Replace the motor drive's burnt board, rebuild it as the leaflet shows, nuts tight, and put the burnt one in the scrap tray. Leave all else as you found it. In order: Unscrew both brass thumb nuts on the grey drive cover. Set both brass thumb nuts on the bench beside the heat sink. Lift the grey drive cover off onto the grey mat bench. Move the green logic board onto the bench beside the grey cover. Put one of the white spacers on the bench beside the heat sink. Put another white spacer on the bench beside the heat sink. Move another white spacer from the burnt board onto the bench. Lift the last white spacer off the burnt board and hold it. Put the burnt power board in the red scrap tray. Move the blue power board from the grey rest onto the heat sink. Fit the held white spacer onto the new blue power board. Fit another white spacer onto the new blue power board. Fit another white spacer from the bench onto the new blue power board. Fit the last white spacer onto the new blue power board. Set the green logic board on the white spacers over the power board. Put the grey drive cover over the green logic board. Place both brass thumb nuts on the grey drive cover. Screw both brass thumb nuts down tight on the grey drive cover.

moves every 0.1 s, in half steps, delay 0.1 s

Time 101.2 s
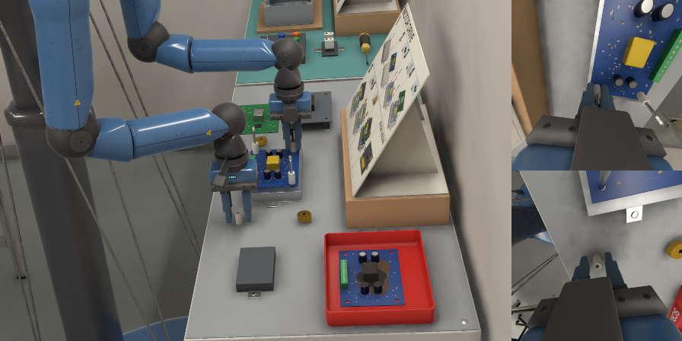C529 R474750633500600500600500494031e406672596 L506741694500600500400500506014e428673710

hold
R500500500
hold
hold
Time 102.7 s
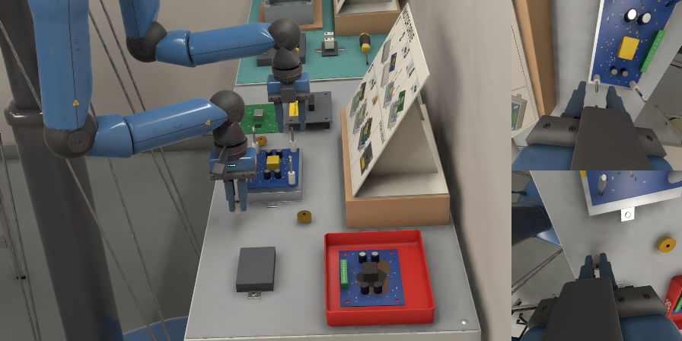C529 R475741634500600500600500494014e405672595 L506728695500600500400500506042e428673710

R512414538 L477492573
R517428557 L472498588
R521456576 L469500593
R527484587 L469500596
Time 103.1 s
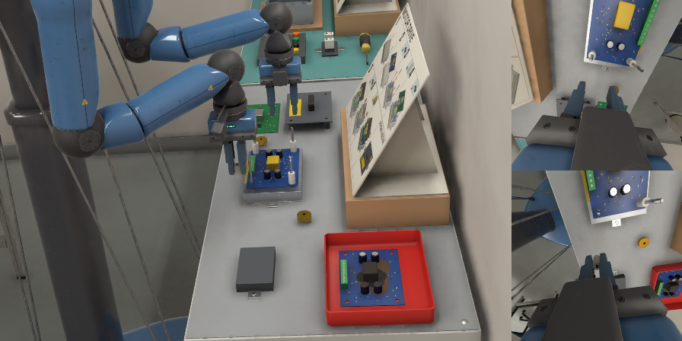C529 R477722642500600500600500494014e411673597 L501724709500600499400500506042e422673710

R522502575 L470502594
R516512554 L470502594
R508512529 L469506593
R502506508 L469512593
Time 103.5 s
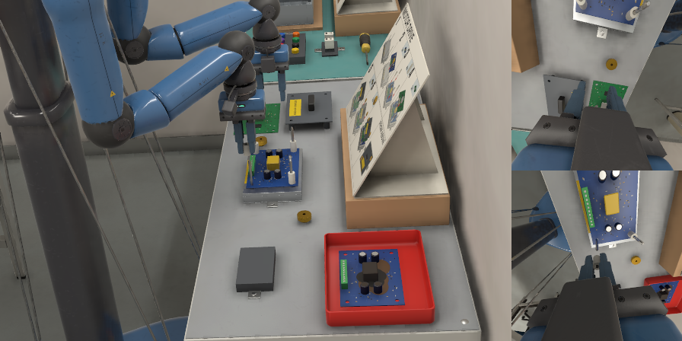C529 R482722658500600500600500494014e422673606 L495725730500600499400500506042e419673706

R500502500500500500500 L470522592
L472534588
L477554575
L481568561
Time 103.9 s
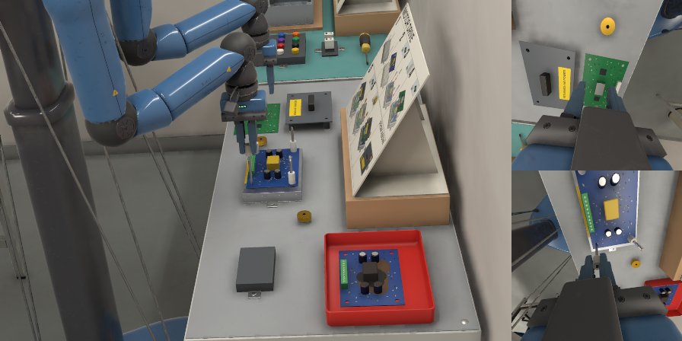C529 R482722659500600500600500494014e422673606 L488731752500600499400500506042e424673706

L489564538
L495550516
L498530503
hold
